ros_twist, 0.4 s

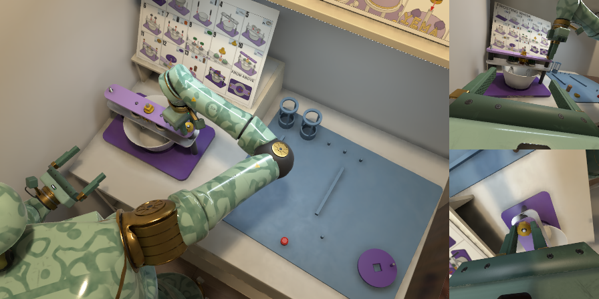R 402 -364 1005, 0 0 -100, -50 87 0, 27. L 391 -64 979, 48 -88 4, -88 -48 -1, 110. Base. Camera -190 -333 2025, 43 -9 -90, -29 -96 -4

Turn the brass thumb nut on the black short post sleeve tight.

right_twist: {linear: {x: 0.000, y: 0.000, z: 0.000}, angular: {x: 0.00, y: 0.00, z: 0.01}}
right_gripper: {position: 0.042}
left_twist: {linear: {x: 0.000, y: 0.000, z: 0.000}, angular: {x: 0.00, y: 0.00, z: 0.00}}
left_gripper: {position: 0.110}
cmd_vel: {linear: {x: 0.000, y: 0.000}, angular: {z: 0.000}}
